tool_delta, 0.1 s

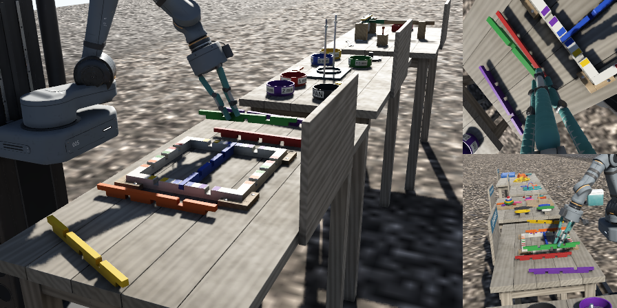R -6 416 1405, 41 90 -17, -38 0 -92, 20. Base. Camera 492, -1 36 93, 100 2 0

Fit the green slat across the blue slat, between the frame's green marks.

R502561498499500501480 B500500500
